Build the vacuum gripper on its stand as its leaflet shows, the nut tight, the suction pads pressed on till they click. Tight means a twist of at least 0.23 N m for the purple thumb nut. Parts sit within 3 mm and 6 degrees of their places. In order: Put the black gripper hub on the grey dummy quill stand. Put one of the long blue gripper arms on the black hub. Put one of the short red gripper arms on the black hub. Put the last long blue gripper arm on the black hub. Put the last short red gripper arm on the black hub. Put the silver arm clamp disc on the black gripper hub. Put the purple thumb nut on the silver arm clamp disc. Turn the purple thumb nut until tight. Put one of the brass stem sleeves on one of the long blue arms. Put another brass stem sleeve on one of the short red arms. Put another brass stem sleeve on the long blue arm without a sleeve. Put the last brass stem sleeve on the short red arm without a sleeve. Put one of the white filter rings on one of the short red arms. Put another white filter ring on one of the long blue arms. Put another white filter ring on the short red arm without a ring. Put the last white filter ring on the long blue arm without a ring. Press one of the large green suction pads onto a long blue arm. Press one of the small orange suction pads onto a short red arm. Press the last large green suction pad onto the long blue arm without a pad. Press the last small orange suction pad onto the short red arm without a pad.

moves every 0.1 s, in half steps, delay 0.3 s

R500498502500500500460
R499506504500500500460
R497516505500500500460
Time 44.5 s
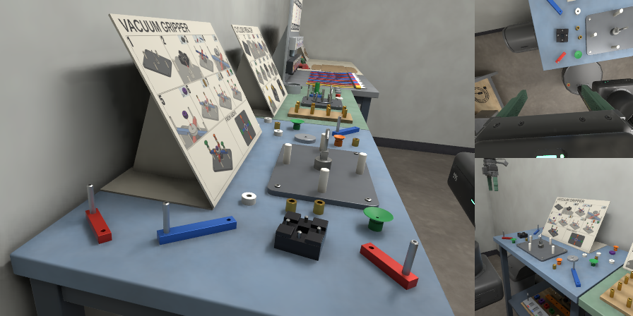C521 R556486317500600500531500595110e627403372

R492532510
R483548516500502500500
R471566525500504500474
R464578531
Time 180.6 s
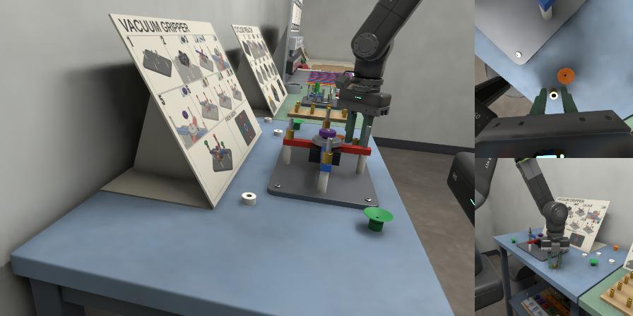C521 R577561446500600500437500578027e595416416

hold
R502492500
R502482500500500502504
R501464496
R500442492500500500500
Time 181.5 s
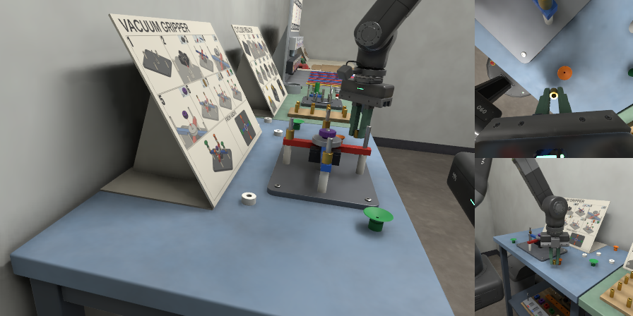C521 R577551445500600500437499578014e605410409

R472460402
R472462402
R475468405
R477472413
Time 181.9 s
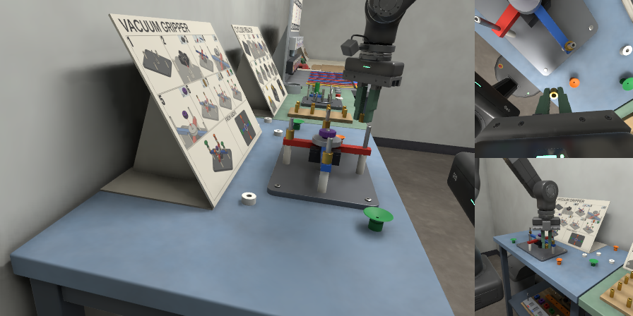C521 R572541430500600501437499578014e613405398

R477478423
R479482435
R484488446
R488492457
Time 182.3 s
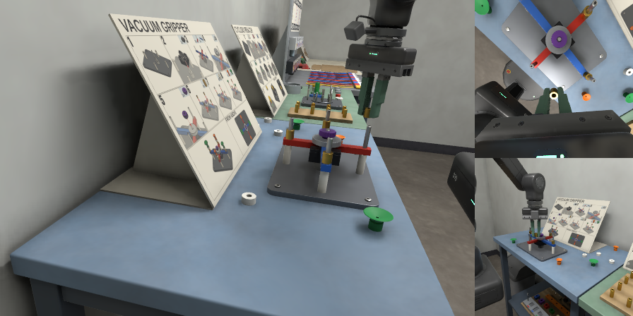C521 R567534410500600501437499578014e621403390

R492500471
R495506485
R499508496
hold
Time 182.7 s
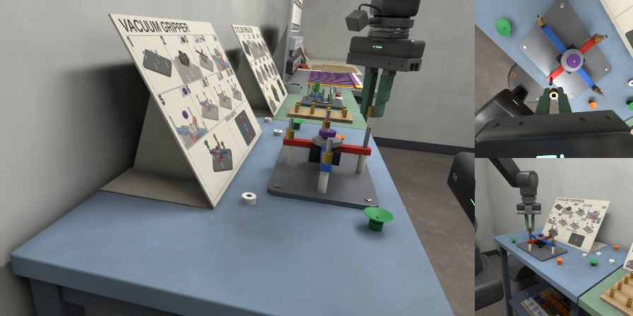C521 R563531398500600501437499578014e623403387

hold
hold
R500506500
R500512500
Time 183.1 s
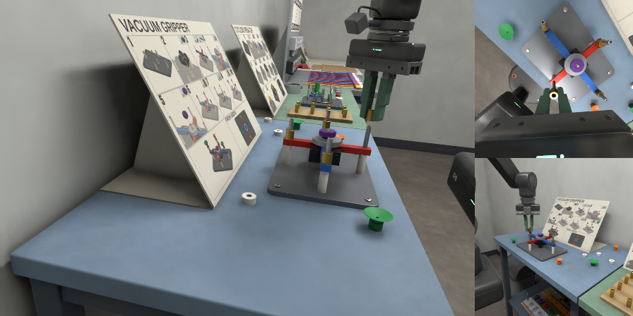C521 R563532396500600500437500578014e622403386

R502514502
R502514502
R500516500
R500520500
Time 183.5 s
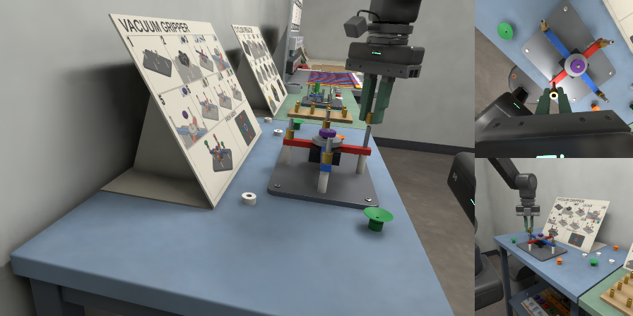C521 R563534396500600500437500578014e620403386

R500526500
R502530500
R500530500
R500528502
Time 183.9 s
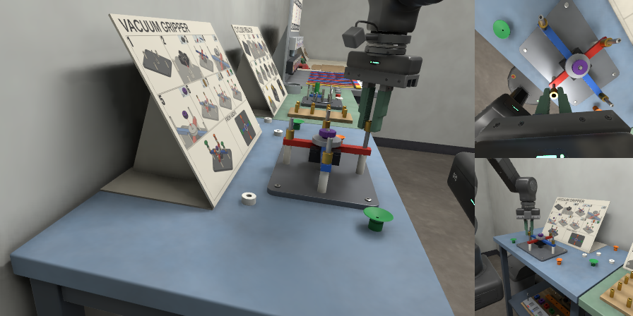C521 R563539396500600500437500578014e615405385

R502520502
R502512500
R502506500
hold
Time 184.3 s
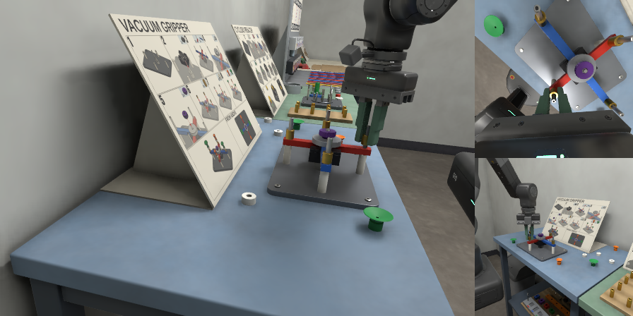C521 R562545396500600500437500578014e609407385

hold
R500500500500500500521
hold
hold
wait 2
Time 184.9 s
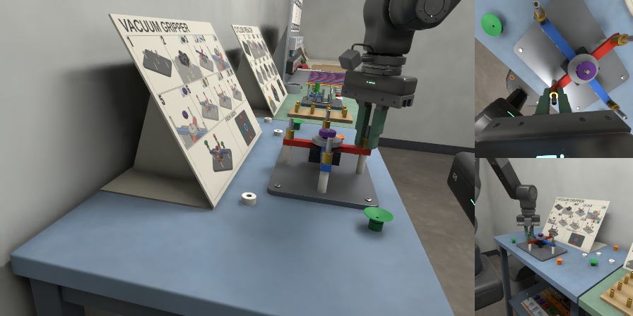C521 R562545396500600500437500578014e608407385

hold
R502494502
R502482502
R507472513500494500500
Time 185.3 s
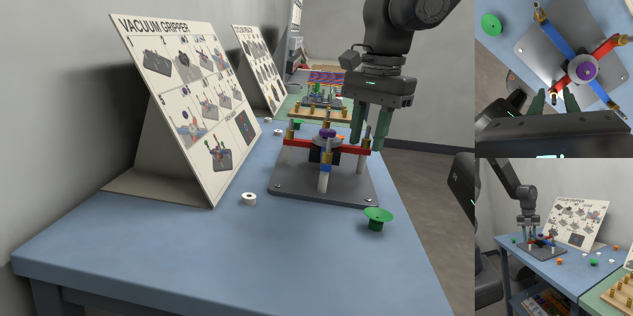C521 R562545396500600500437500578035e608407385

R518468535500480498500
R502472557
R462484568500502500500
R430496571502528500500
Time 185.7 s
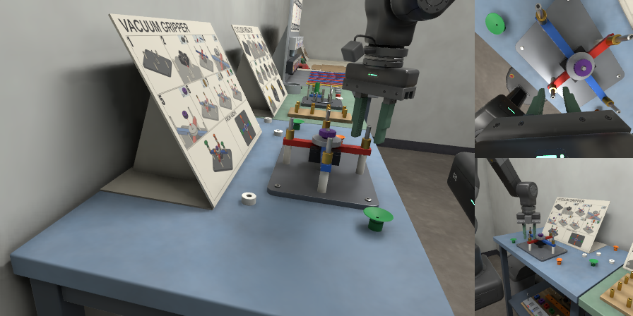C521 R563541398500600500434500575035e612406385

R417502570502550500500
R421504569502564500500
R436506570502572500500
R452508570502578498500
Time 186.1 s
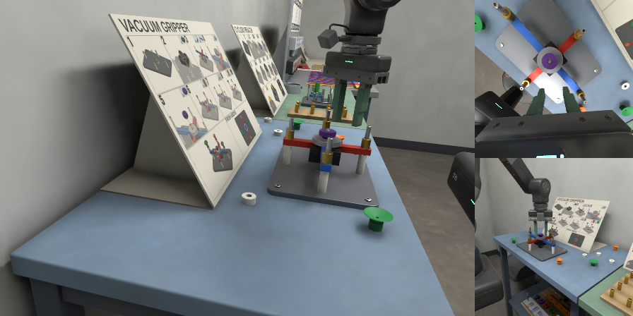C521 R552539414501600500446500584035e605408392

R465508571500578498500
R471510570500578498500
R476510569502578498500
R478510568502578498500
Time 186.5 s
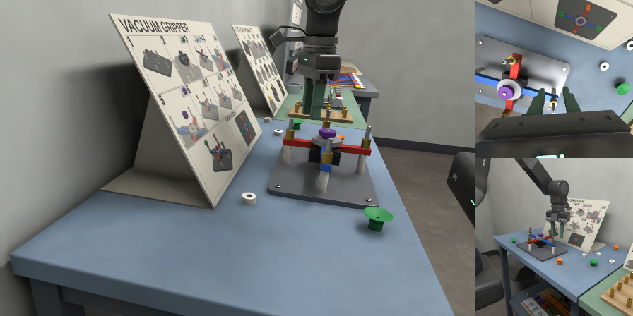C521 R541540429502600499498501600035e594413400

R480510568500578498500
R480512568498578498500
R480512568498578498500
R480512566498578498500
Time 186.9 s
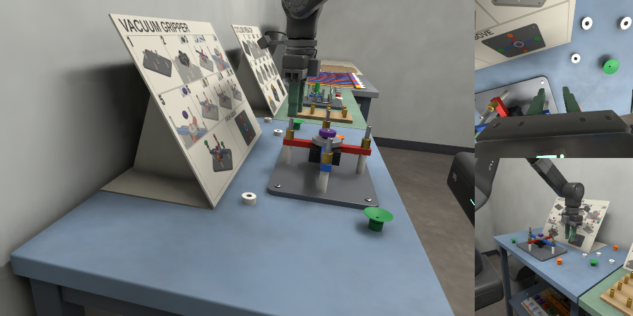C521 R535543444504600497554500584035e587418409

R478514566500578500500
R471514564502576502500
R464516559502574502500
R458518550504568501500
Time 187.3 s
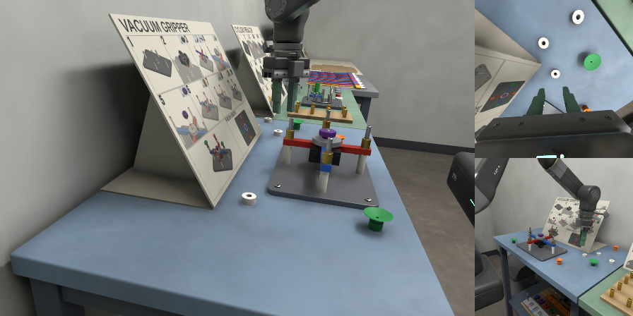C521 R531545457503600494588501548035e583423416

R452520541506558501500
R455520528508546500500
R465524518508532498500
R477524507506518499500
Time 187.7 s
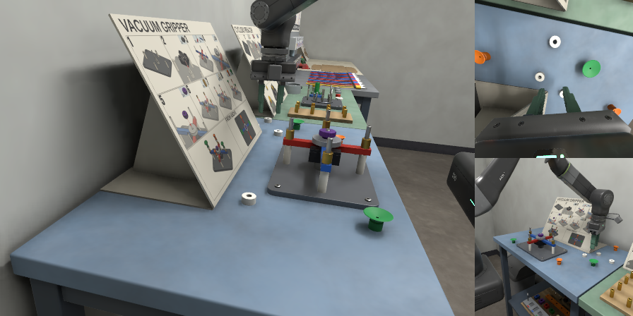C521 R523549469500600495600500497035e578430424

R490520502
R500510498500502502500
hold
hold
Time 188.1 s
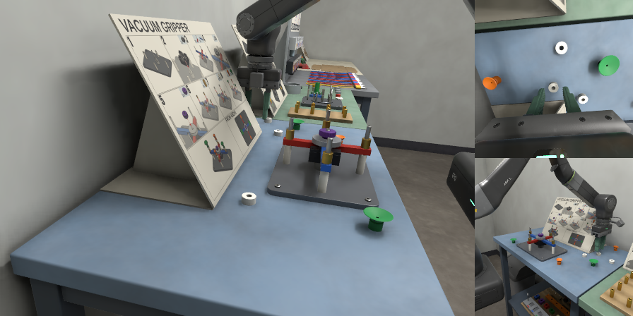C521 R516555473500600500597500476035e571438426

hold
R500506500
R500512500
R502518500
R502520498
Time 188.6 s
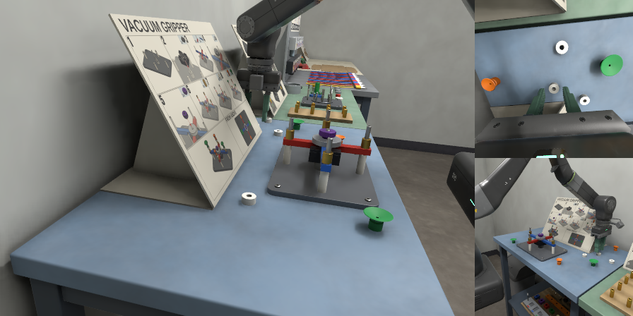C521 R516556473500600500597500476035e570438426

R502518498
R502510498
R502504500
hold
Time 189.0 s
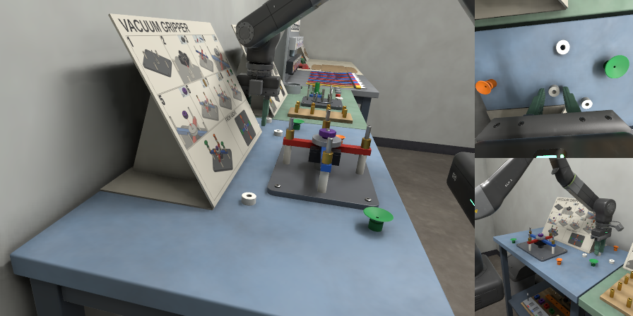C521 R516560473500600500597500476035e569440427

hold
hold
R502498498500500500479
hold
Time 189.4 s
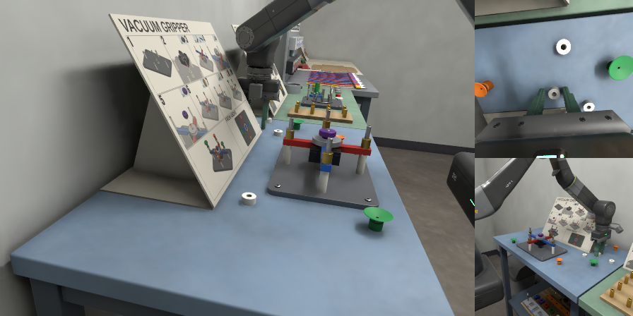C521 R516561473500600500597500476035e568441427

hold
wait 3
R502492500
R502482500
R502462500
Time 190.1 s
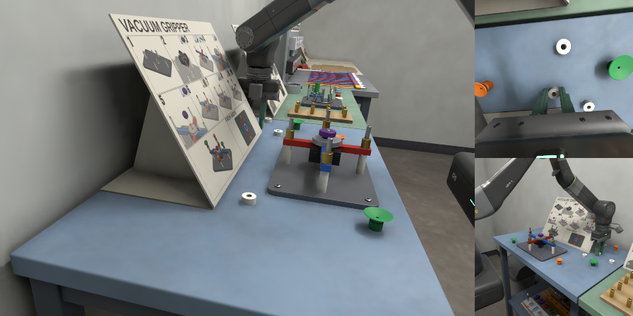C521 R516561473500600500597500476022e568441427

R502440498
R503420493500494500500
R509408486500488500500
R520414469500470500500
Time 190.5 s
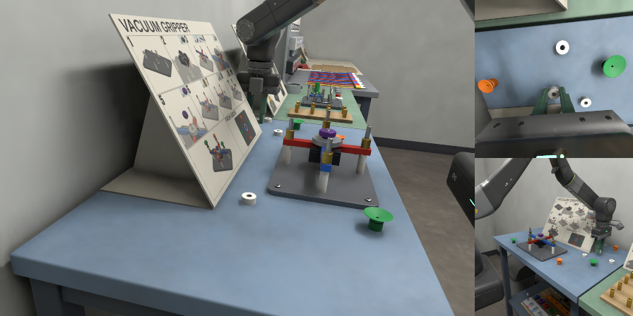C521 R516556473500600500597500476022e570439427

R536436443502446500500
R547458424502430498500
R551470417500424498500
R549480417498424498500
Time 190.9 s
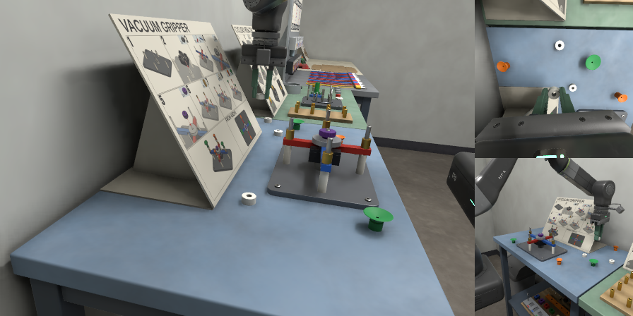C521 R520537466499600500600501499022e581426419

R552486419500424500500
R552488419500424500500
R551490417500424500500
R551492417500424498500
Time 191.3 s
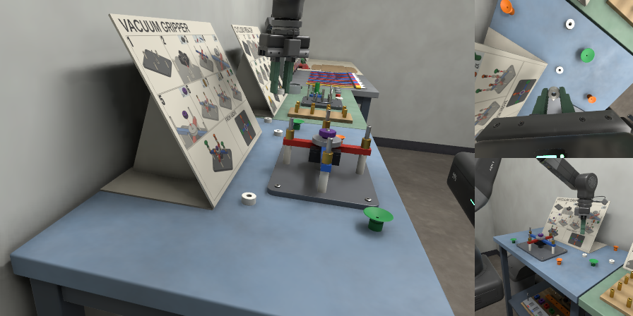C521 R529532451500600500589500546022e589418411

R552494419500424498500
R552496419498424498500
R550496419498424500500
R550496419500424500500
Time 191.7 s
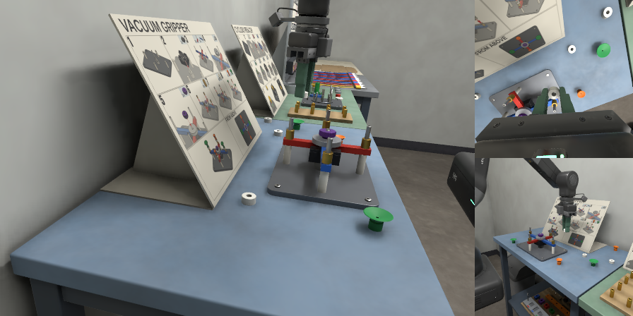C521 R541531431500600501543499590022e602410399

R550498419500426500500
R547500426500430498500
R543500433498436500500
R538500440498444500500
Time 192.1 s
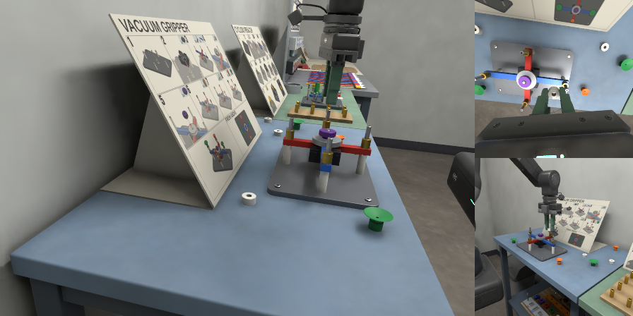C521 R552530414500600501489499599022e612405391

R532502450500454500500
R526504459500462498500
R520504469498468498500
R514506479498478500500
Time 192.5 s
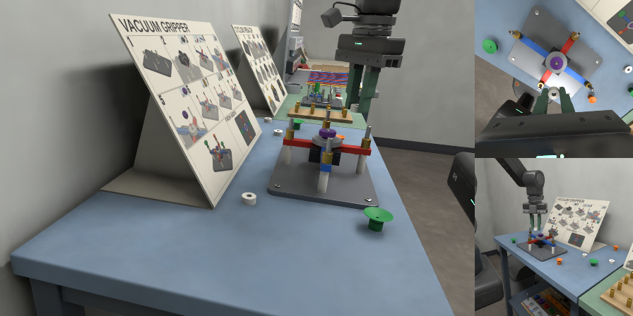C521 R560531401500600501449499586022e620403387

R508508490
R502508498500498500500
R500504500
hold
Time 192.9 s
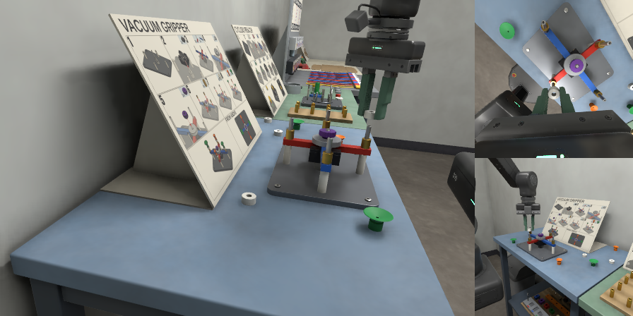C521 R563532396500600500435500576022e622403386

hold
R502504502
R502512502
R500514502
R500512500
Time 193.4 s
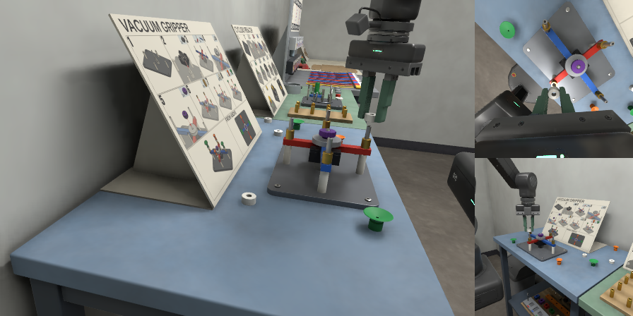C521 R563533396500600500435500576022e621403386

R500514500
R502518502
R502522502
R502522500
